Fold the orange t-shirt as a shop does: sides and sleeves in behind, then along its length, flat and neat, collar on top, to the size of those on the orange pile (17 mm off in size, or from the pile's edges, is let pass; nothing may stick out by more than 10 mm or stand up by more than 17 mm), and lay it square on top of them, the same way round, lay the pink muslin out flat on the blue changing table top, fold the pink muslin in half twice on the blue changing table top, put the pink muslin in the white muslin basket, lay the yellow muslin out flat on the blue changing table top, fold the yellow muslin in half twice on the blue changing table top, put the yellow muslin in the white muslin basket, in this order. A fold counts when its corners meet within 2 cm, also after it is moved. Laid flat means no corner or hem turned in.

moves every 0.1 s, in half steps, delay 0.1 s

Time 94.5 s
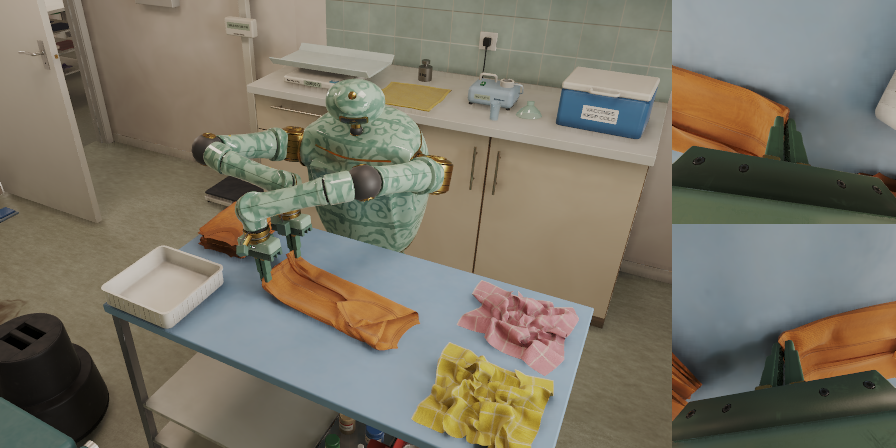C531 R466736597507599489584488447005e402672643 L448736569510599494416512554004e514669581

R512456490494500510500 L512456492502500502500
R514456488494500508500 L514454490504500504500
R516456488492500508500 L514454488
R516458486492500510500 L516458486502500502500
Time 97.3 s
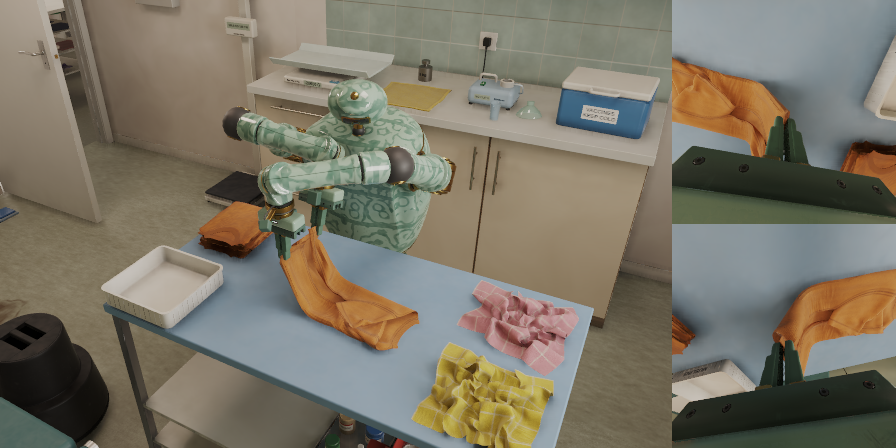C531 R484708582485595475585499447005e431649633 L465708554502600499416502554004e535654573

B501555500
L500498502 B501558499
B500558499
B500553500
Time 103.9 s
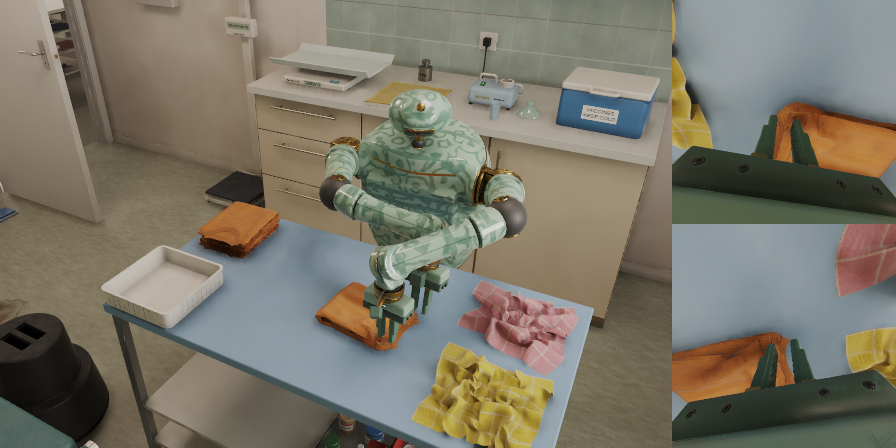C531 R549737539492599488581499441020e497680591 L527737513500600500420500560020e593668538

R494430508e494464508 L492446508
R490430510 L488446510
R492454508 L492466508
hold
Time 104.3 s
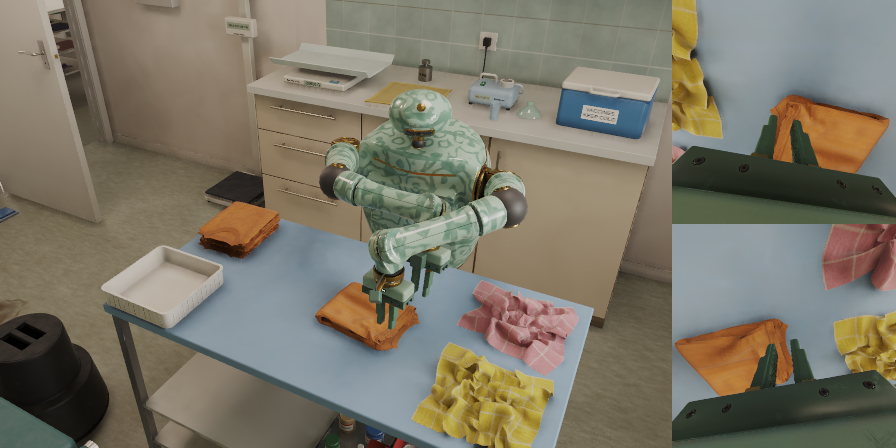C531 R548723540492599488581499441020e496672593 L526727514500600500420500560020e593662540

hold
hold
B500499500
B500490500
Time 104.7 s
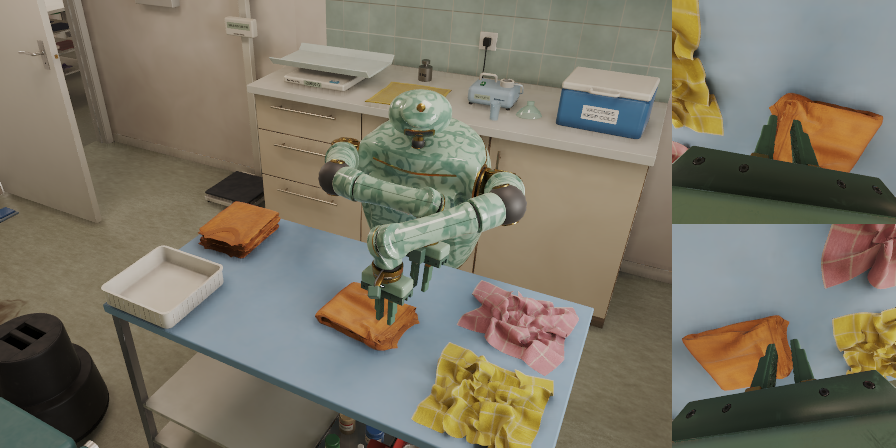C531 R547721540492599488581499441020e496671593 L525725514500600500420500560020e592662540

B501475501
B501461501
B501455501
B501458501
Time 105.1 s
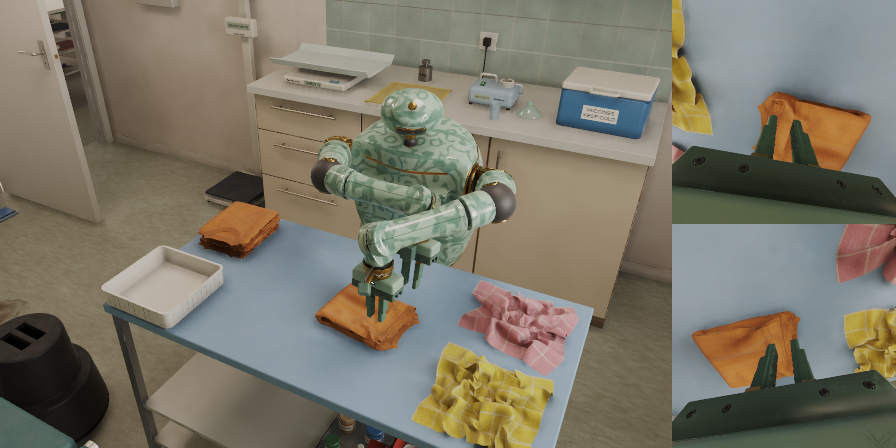C531 R540721544492599488581499441020e488671597 L518725518500600500420500559020e584662544

B501469501
B501486500
hold
hold
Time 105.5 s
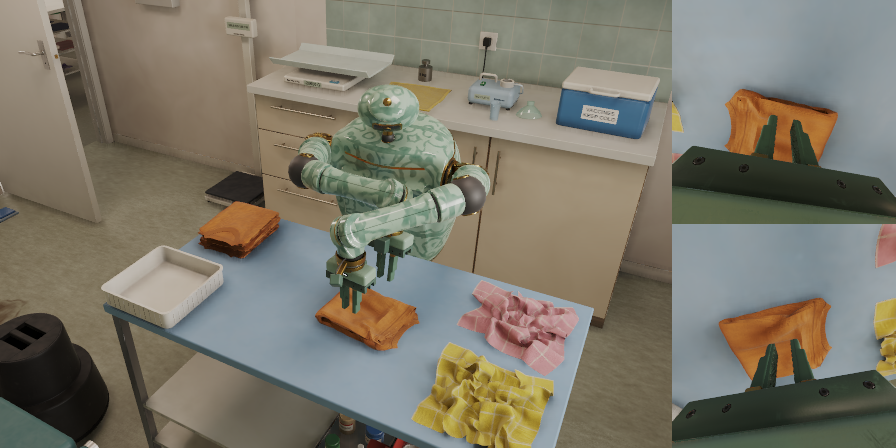C531 R527721551492599487581499441020e476671603 L505725525500600499420501559020e573662550

hold
hold
hold
hold
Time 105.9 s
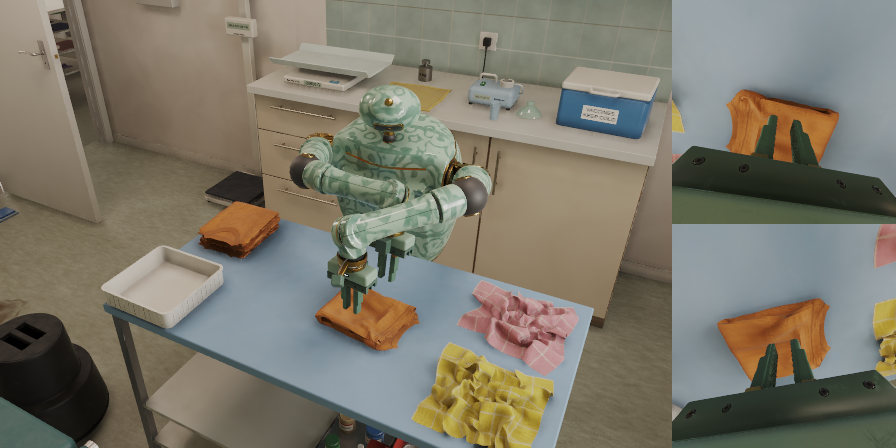C531 R528721550492599488581499441020e476671603 L506725524500600500420500559020e573662550

R500500504498506500500 L498498502
R498500506498512498500 L496498504
R496500508498516498500 L494498504
R496500508498516498500 L494500504
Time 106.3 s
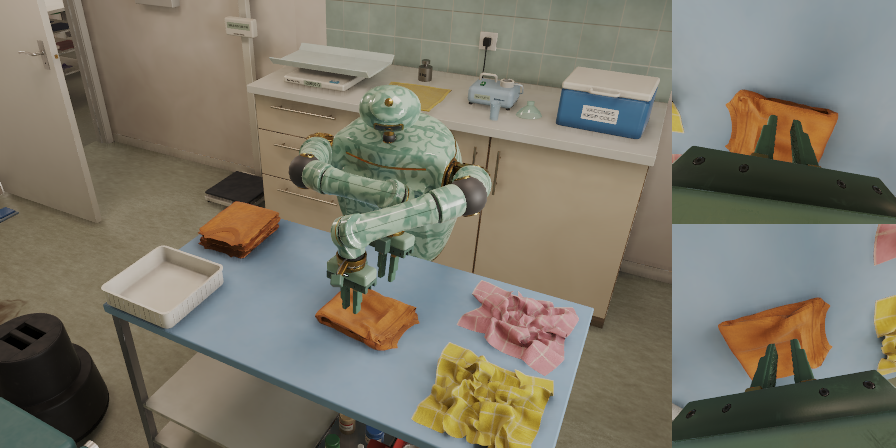C531 R528721550492599487578498438020e475671603 L505725524500600500420500559020e573662550

R498500508498518498500 L494500506498500498500
R496500508498518498500 L494498506
R496500510496520498500 L494498506
R496500510496520498503 L494498504
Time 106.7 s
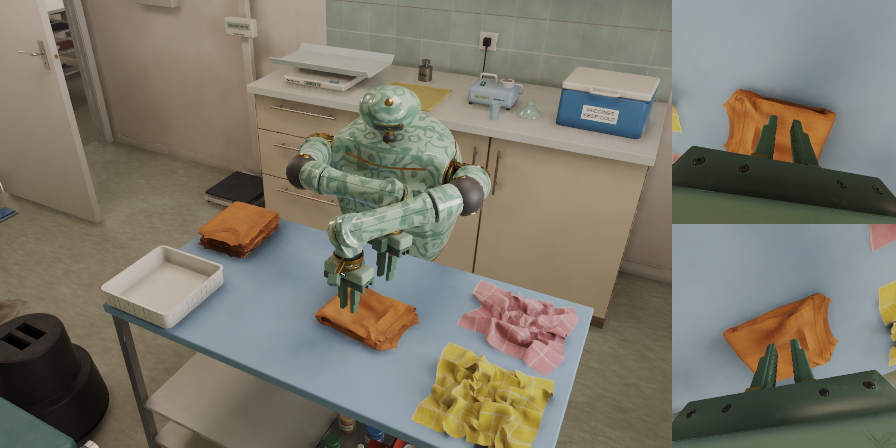C531 R527722552492599487569496428020e473671603 L504725525501600499420501559020e571662551

R496502510496522496500 L494500504500500498500
R496502508496522496500 L494500506500500498503
R494500510496524498500 L492500506
R496500510496524498500 L492498506498500500500
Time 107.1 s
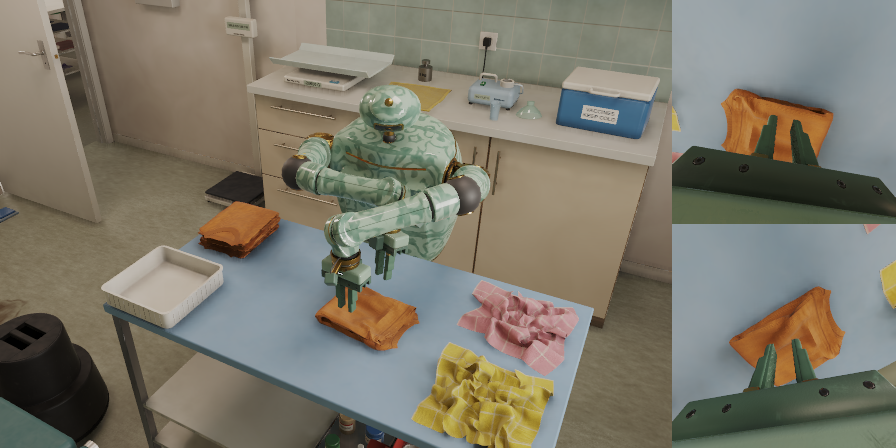C531 R526722554492599485557492418023e471672603 L503725526502600499419502559023e569662551

R496500510496524496500 L492498506
R494502510498526496500 L492500506498498498500
R494502510496528496500 L492500506
R494502512496528498500 L492500506
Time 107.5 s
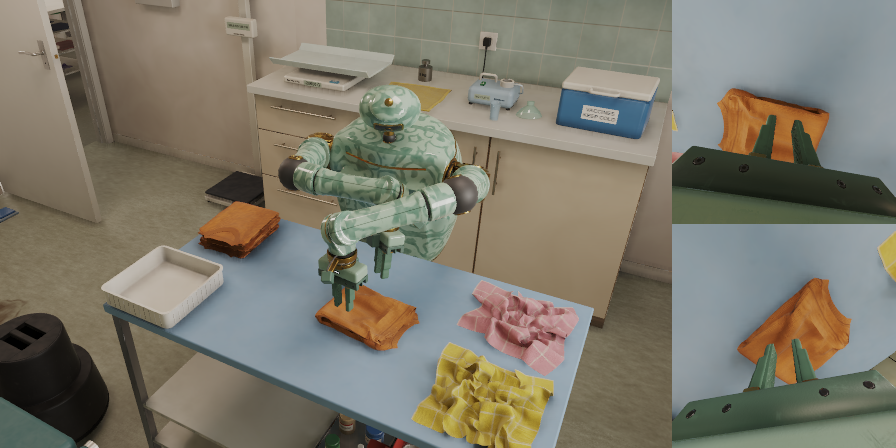C531 R525723556491598484540489409023e468673604 L501726527503600498419503559023e567662552

R494502512496528498500e490512500 L492500506
R494502510496528496503 L492500506498500498503
R494502510496530496500 L492500506
R494502512496532496500 L492500506498500498500
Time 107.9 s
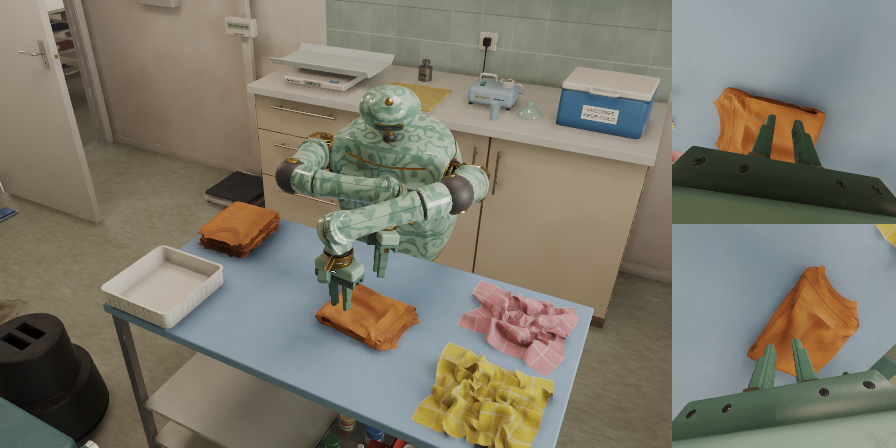C531 R523723558490598483520485403026e466675604 L499726528504600497419504558026e565662553

R496502512494532496500 L492500508
R494502510494532496500 L492500508
R494502510496532496500 L492500506500500498500
R494502510496532496500 L492500506498500498500
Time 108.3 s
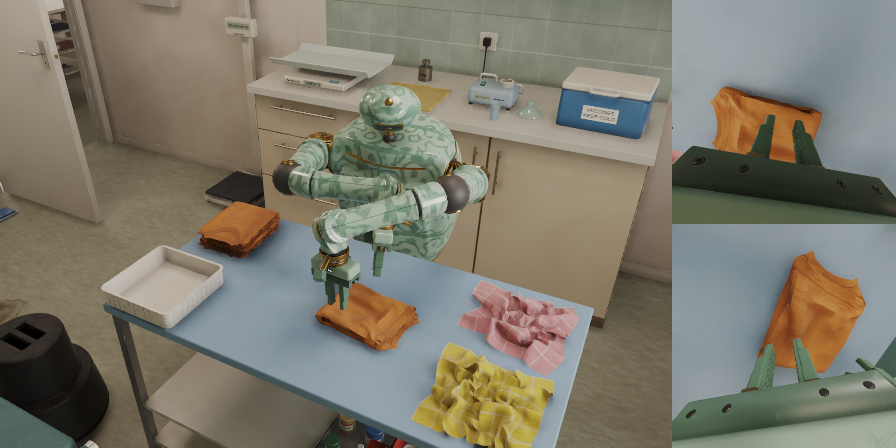C531 R522724560489598481496481402026e464676604 L497726529504600496419506558026e563662553

R492502510494532496500 L492500508498498498500
R492502510494532496503 L492500508498498498503
R494502508496534496500 L494500508
R494502508496534496500e498512498 L494500508500500498500
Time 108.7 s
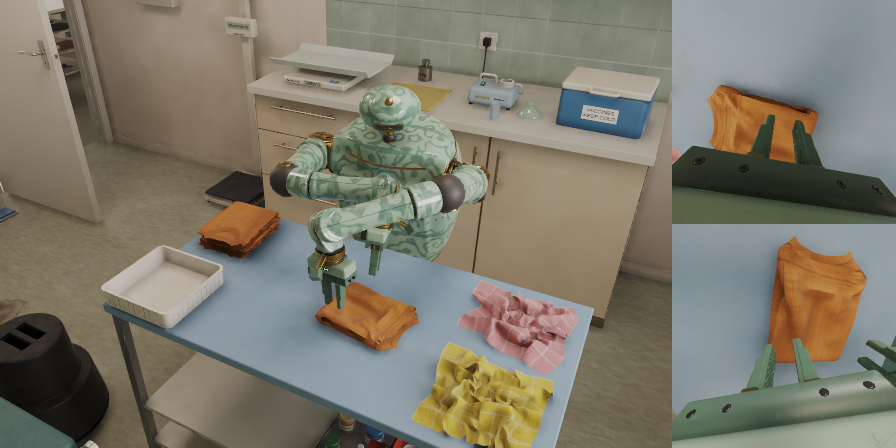C531 R520725561487597480473477407029e462678604 L495726530506600495419508558029e560662554

R494502508494534494500e490518500 L494500508500500498500
R494504510494534492500e488520500 L492502508500500496500
R494504508496534490500 L492500506500500496500
R494502506496534490500 L494500506500500496500
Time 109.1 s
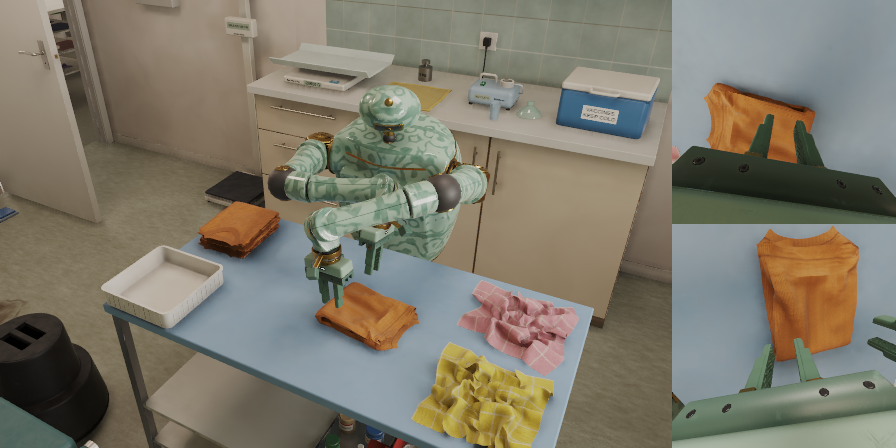C531 R519725563487597480449476417029e460681604 L494727532508600495419509558029e558662555

R494502506496532490500 L494502508500500496500
R494502508494532490500e484504506 L494502508502500496500
R494502508494532490500e484502506 L494502508502500496500
R494502506494534490500 L494502508500500496503
